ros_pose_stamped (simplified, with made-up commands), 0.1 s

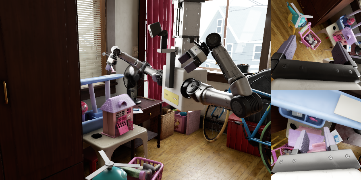R 375 -647 1025, 32 -26 -91, -57 -82 3, 40. L 225 366 1174, 67 -36 -64, -21 -93 30, 94. Base. Camera 842 1353 1306, -33 -92 -23, -94 34 1
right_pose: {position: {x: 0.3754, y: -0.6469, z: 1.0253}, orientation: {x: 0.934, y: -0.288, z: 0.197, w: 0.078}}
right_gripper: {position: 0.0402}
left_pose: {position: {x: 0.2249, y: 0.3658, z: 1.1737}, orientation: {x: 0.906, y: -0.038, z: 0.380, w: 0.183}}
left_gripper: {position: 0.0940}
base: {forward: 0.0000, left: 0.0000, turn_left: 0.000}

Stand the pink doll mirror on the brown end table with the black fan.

right_pose: {position: {x: 0.3178, y: -0.6407, z: 1.0112}, orientation: {x: 0.909, y: -0.356, z: 0.195, w: 0.097}}
right_gripper: {position: 0.0342}
left_pose: {position: {x: 0.2250, y: 0.3658, z: 1.1737}, orientation: {x: 0.906, y: -0.038, z: 0.379, w: 0.183}}
base: {forward: -0.0002, left: 0.0000, turn_left: 0.000}
